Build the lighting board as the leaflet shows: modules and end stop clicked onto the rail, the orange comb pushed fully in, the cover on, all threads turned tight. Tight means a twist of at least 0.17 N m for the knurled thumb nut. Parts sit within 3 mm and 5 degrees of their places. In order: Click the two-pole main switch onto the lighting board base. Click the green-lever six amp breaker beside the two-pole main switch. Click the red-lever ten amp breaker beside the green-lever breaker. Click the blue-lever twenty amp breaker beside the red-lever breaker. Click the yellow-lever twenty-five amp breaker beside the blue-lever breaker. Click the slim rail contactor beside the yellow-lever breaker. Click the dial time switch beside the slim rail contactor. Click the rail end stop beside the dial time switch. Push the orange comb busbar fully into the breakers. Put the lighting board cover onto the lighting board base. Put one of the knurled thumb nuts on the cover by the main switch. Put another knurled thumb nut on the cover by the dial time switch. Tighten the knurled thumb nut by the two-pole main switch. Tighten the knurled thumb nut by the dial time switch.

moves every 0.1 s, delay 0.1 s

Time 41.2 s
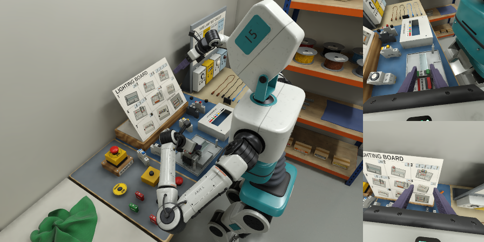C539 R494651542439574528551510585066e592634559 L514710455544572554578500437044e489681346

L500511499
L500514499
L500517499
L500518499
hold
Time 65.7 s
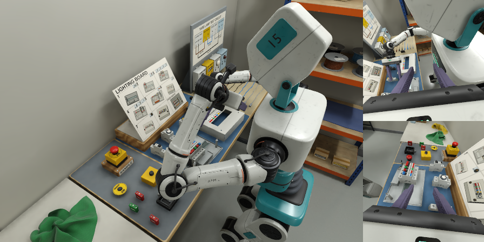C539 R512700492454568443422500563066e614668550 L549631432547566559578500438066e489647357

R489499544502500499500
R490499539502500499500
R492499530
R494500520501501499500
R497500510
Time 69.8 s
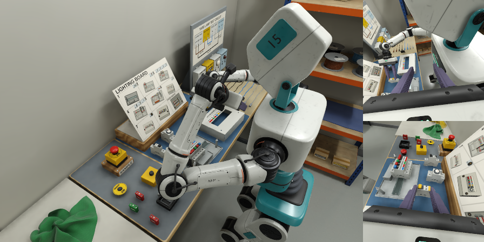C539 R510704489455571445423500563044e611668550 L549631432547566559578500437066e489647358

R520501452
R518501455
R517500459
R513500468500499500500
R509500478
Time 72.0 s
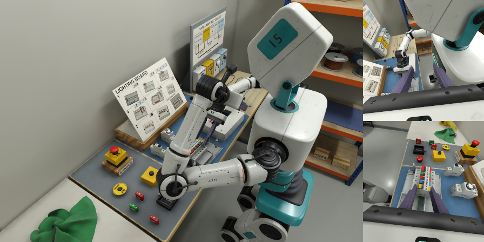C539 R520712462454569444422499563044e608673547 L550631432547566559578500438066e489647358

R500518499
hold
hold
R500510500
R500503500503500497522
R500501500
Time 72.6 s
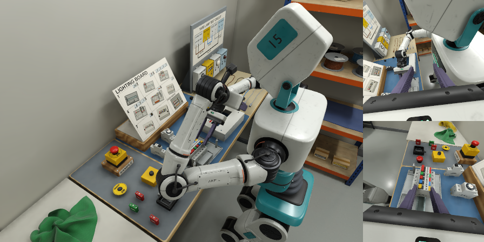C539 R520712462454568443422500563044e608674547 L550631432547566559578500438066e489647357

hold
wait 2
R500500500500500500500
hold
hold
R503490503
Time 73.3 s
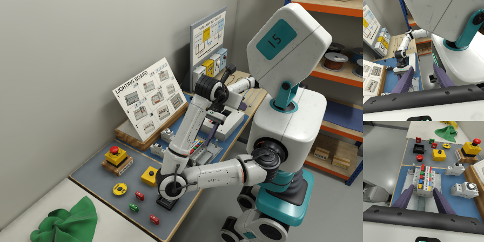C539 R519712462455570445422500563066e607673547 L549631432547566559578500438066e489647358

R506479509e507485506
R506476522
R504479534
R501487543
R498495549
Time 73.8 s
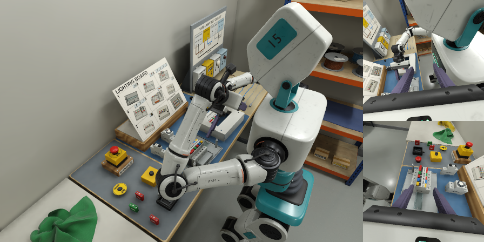C539 R522702473455570445422500563066e615666551 L549631432547566559578500438066e489647357

R497499551
R497500551
R497499551
R497499552
R497500552
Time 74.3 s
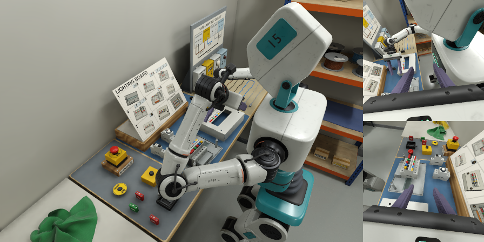C539 R520701501455570444422500563066e623666552 L549631432547566559578500438066e489647357

R497500551
R497500551
R497499550
R497499548
R497499543
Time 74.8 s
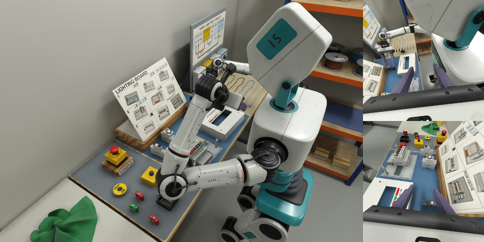C539 R519700529455570444422500562066e621665552 L549631432547566559578500438066e489647357

R498500533
R499500523
R499500512
R499500504
hold
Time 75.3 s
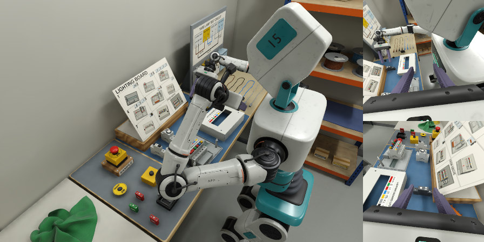C539 R518700542455570444422500562066e617664552 L549631432547566559578500438066e489647357

R500500500
hold
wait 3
R498508497
R495517494
R494524492
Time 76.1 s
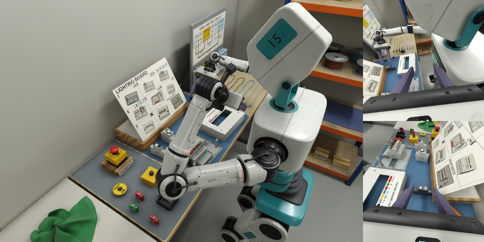C539 R517702542455570445422500563066e616665551 L549631432547566559578500438066e489647357

R493525492
R494521493
R496516495
R498509497
hold
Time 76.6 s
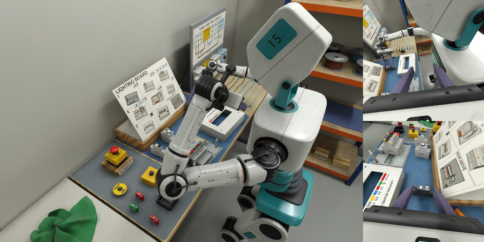C539 R514712538455570445422500563066e615669550 L549631432547566559578500438066e489647357

hold
R500500501500500500460
R500500500500500500460
R500500500500500500460
R500500500500500500460
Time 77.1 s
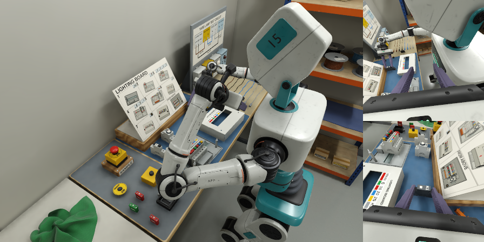C539 R514713538455570445422500563046e615670550 L549631432547566559578500438066e489647357

R500500500500500500490
R500500500500500500490
R500500500500500500490
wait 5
R500488500
R501476497
R502466487e505483505
R503462475e508484505
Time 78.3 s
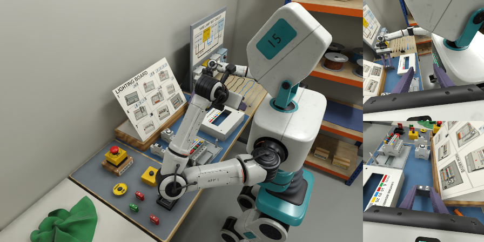C539 R515707537455571445422500563044e616666551 L549631432547566559578500438066e489647357

R504464466
R506469459
R506474455
R506480452
R507488450
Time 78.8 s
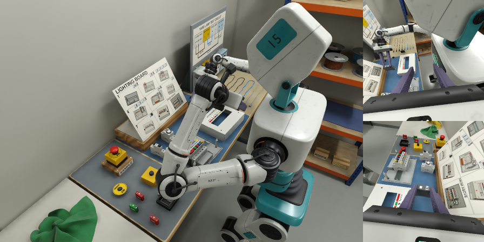C539 R517691518455571445422499563044e620661553 L549631432547566559578500437066e489647358

R507495448
R507503448
R507509449
R507517451
R506523454
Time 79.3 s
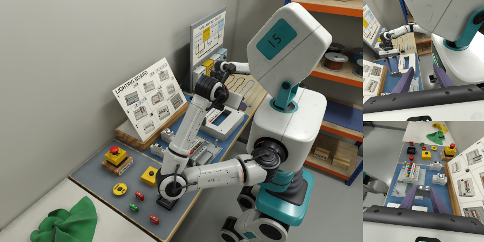C539 R521690490455571445422500563044e619661552 L549631432547566559578500437066e489647358

R506527459e491508497
R505526465
R504521473
R503515482
R502507491
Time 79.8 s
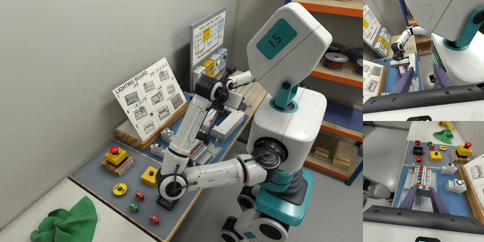C539 R524703470455570445422500563044e614666551 L549631432547566559578500438066e489647357

hold
R500500500
hold
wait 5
R498508497
R496515495
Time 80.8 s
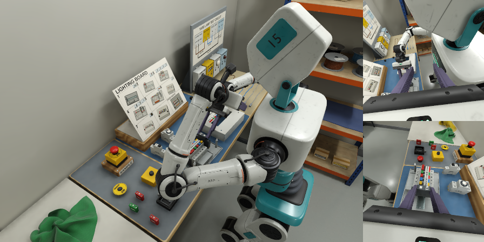C539 R524705467455570445422500563044e613667550 L549631432547566559578500438066e489647357

R496515495
R497513497
R499512499
R500511500
R501514500
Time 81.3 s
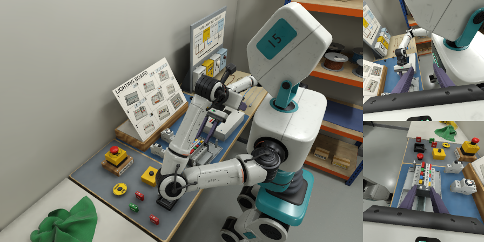C539 R522711465455570444422500563044e612671549 L550631432547566559578500438066e489647357

R500518500
R500518500
hold
hold
R501510500
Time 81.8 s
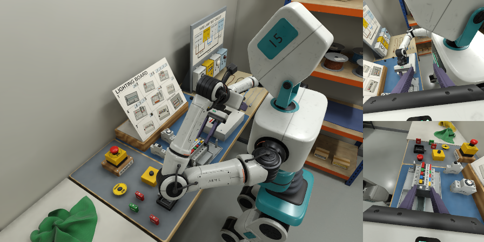C539 R522712465454568443422499563044e613672549 L550631432547566559578500438066e489647357

R500503500503499497522
R500501500
R500501500502500498500
hold
R501500499
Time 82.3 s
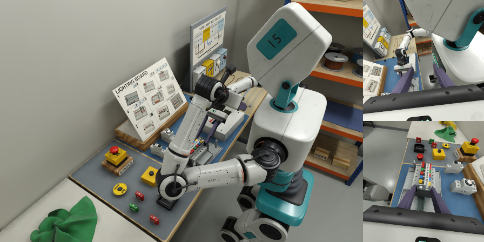C539 R522712465455570444422500563066e612672549 L549631432547566559578500438066e489647357

hold
hold
hold
R503489504
R503479508
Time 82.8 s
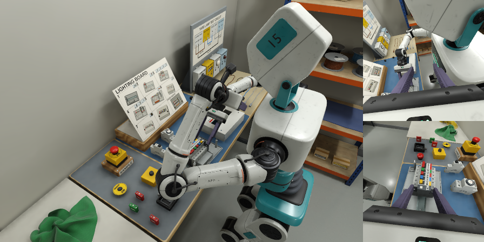C539 R523710466455570445422500563066e612670549 L549631432547566559578500438066e489647357

R491476514
R476479519499501500500
R463486521499502501500
R455494521499503501500
R451497521499503501500e473497491
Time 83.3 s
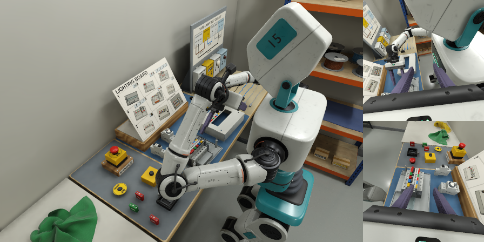C539 R511701474454569445423500564066e608667549 L549631432547566559578500438066e489647357

R451498521499503502500
R455499520
R459499518499502501500
R467499514499503501500
R477499510
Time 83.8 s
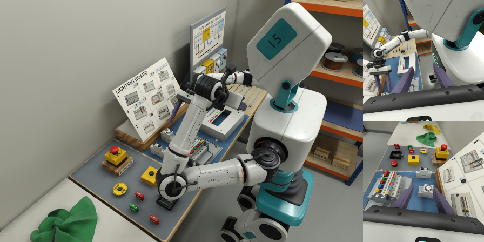C539 R485700485451567445426501567066e591667541 L549631432547566559578500438066e489647358

R489500505
R497500501
hold
hold
hold
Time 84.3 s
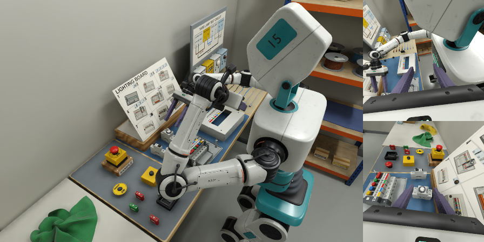C539 R483700486450567445427500568066e589666540 L549631432547566559578500438066e489647358

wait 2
R497508498
R495517495
R493524492
R492524492
R494521493
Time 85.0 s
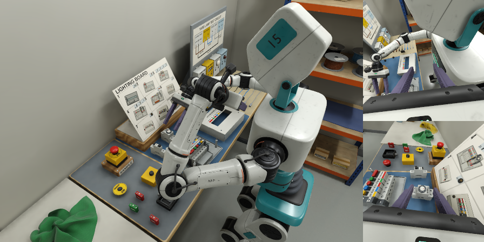C539 R480707484450567445427500568066e587671537 L549631432547566559578500438066e489647357

R495516495
R497509497
hold
hold
R500499501500501500460
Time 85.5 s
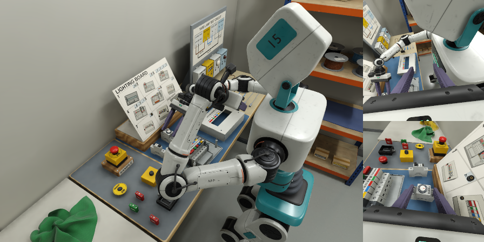C539 R478713482450567445427500568066e586673536 L549631432547566559578500438066e489647358

R500500501500501500460
R500500500500500500460
hold
R500500500500500500460
R500500500500500500460
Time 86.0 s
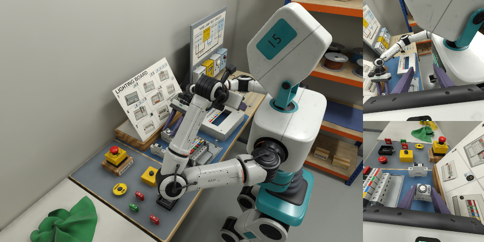C539 R478713482449567446427500568044e586673536 L549631432547566559578500438066e489647358

R500500500500500500490
R500500500500500500490
R500500500500500500490
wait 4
R501488500
R504477503
R514475513500499501500
R527482523
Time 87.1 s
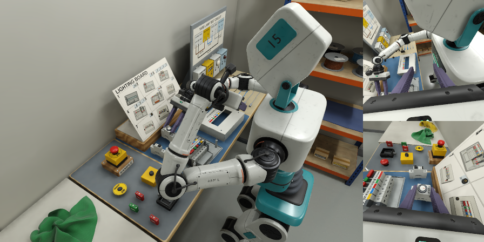C539 R481706484449567446427500568044e588669539 L549631432547565559578500438066e489647357

R538490528500499500500
R544497526500498500500
R548500518
R551500508499498499500
R552500497499497499500
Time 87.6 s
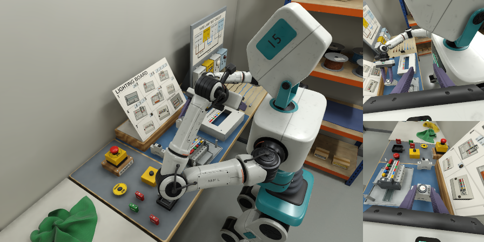C539 R502704496450567445426499567044e606669548 L549631432547565559578500437066e489647357

R551501489
R547501478500498500500
R540501468500497500500
R524502460500497499500e505497501
R510503458499498499500
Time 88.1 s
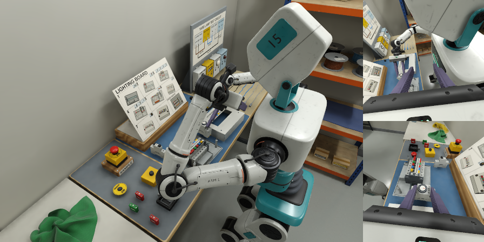C539 R527704485452567444423499564044e628668552 L549631432547566559578500437066e489647357

R501502465499498500500
R497501475
R497500487
hold
hold
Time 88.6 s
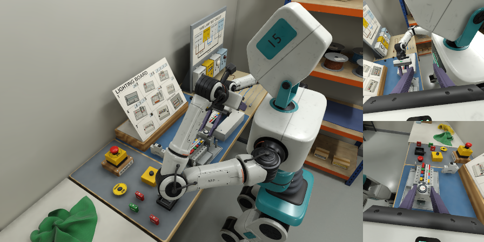C539 R527705471453567442422500563044e621670551 L549631432547566559578500438066e489647357

hold
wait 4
R498508497
R496515495
R497516495
R498514497
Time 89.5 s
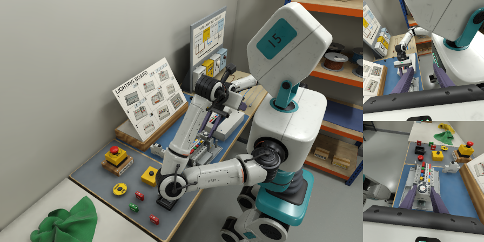C539 R526709470453567442422500562044e620672550 L549631432547566559578500438066e489647357

R499512499
R500511499
R500516500
R500519499
R501520499
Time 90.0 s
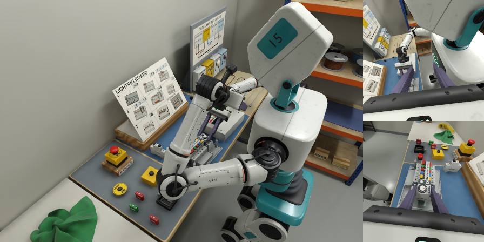C539 R525712469452565441422500563044e620673550 L550631432547566559578500438066e489647357

hold
hold
R501511500
R501503499502499497522
R501501499
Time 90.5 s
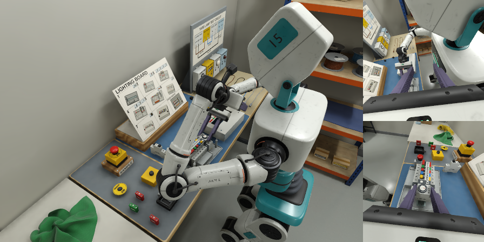C539 R525712469452565441422500563044e621674550 L550631432547566559578500438066e489647357

hold
hold
hold
R500500501501500500500
hold
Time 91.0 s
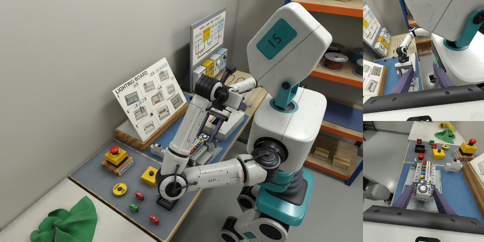C539 R526712469454566441422500562066e620673550 L549631432547566559578500438066e489647357

R500500500
hold
hold
R502491503
R505480506
R507472508
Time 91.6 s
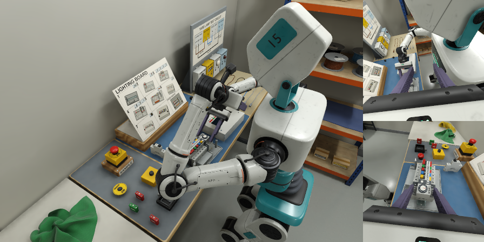C539 R526709470453567442422500562066e621671551 L549631432547566559578500438066e489647357

R506470507e505483505
R503474505
R501480502
R501489500
hold
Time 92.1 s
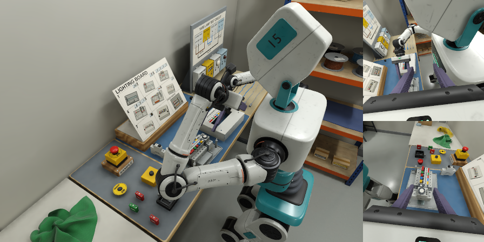C539 R528696473453567442422500562066e622665552 L549631432547566559578500438066e489647357

hold
hold
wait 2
B500500503
B500500509
B500500516
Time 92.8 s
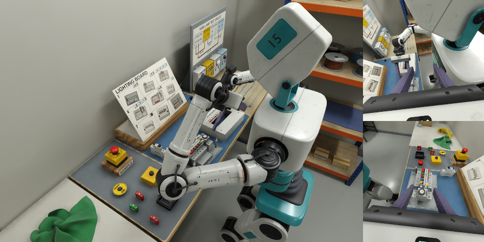C539 R528696472454567441421500562066e621665552 L549631432547566559578500438066e489647357

B500500523
R499500499 B500500529
B500500535
B500500541
L500500499 B500500547
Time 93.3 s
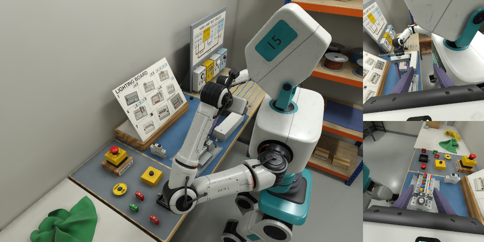C539 R522696462462567436414500551066e604665553 L548631425539566565586500448066e498647343

B500500552
B500500557
B500500562
B500500567
B500500570
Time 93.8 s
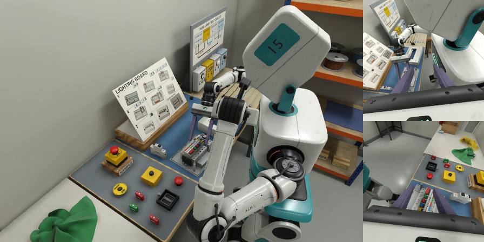C539 R515696444475567430406500534066e581665550 L548631412526566571594500466066e513647325

B500500573
B500500577
B500500579
R500500499 B500500581
B500500582
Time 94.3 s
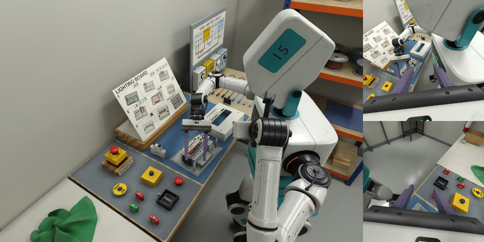C539 R512696413499567426400500502066e538665533 L553631394502566576600500498066e551647298

B500500584
B500500584
B500500584
B500500583
B500500582
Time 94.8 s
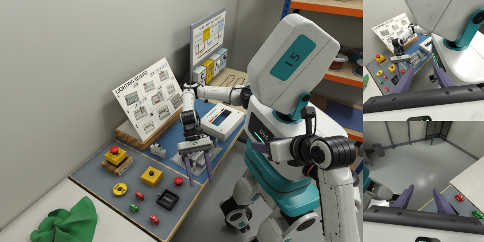C539 R519696383522567429405500470066e505665504 L564631378478566572596500530066e593647286

B500500580
B500500578
B500500575
B500500572
B500500568
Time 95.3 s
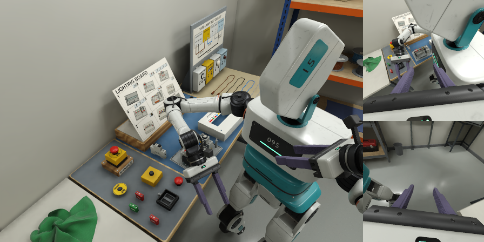C539 R534696358542567439417500444066e485665471 L578631367458566563583500556066e632647287

B500500564
B500500560
B500500556
R500500501 B500500550
B500500544
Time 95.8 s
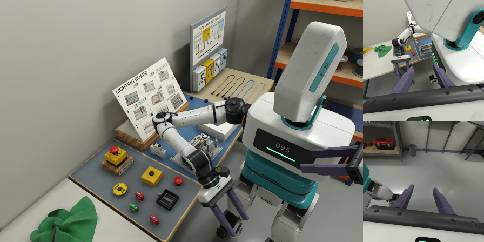C539 R549696343554567449432500427066e477665442 L591631361445565552568500573066e661647296

B500500538
R499500500 B500500533
B500500526
B500500520
L499500500 B500500513
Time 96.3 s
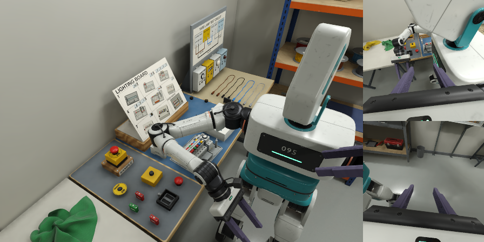C539 R557696338560567456440500420066e475665429 L597631360439565545560500580066e673647302

B500500507
B498500502
B492500500
R500500501 B483500499
B474500500
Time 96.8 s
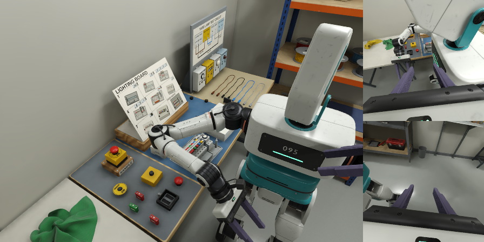C539 R560696338561567457442500419066e475665427 L599631361439566544558500581066e677647305

B466500500
B458500500
B452500500
R500499501 B446500501
B441500501
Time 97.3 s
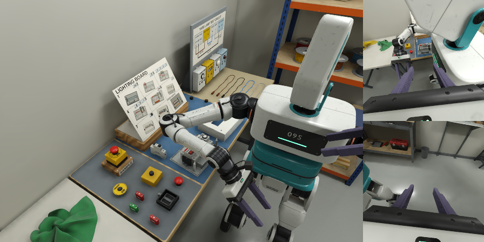C539 R572696360561567457442500419066e488665449 L612631383439566544558500581066e690647327

B437500500
B434500500
B432500500
B430500501
B430499501
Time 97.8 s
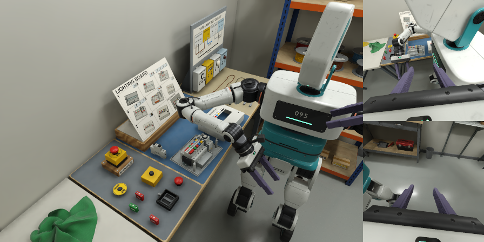C539 R589696388561567457442500419066e503665474 L628631411439566544558500581066e704647352

B431499500
B434500500
B437501500
B441500500
B445500500
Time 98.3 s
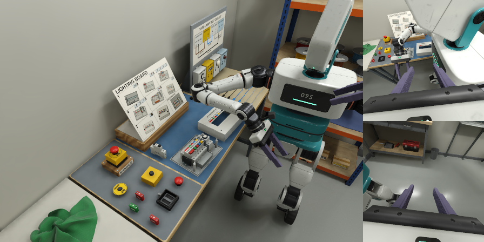C539 R608696420561567457442500419066e522665506 L647631443439566544558500581066e723647384

B451500501
B458500501
B466500500
B473500500
B481500500
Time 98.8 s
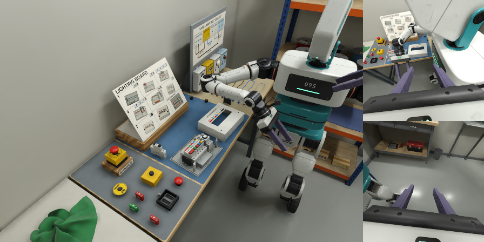C539 R620696442561567457442500418066e536665530 L660631465438566544558500581066e738647409

B490500500
B497500498
B501500493
B501500485
B500500476
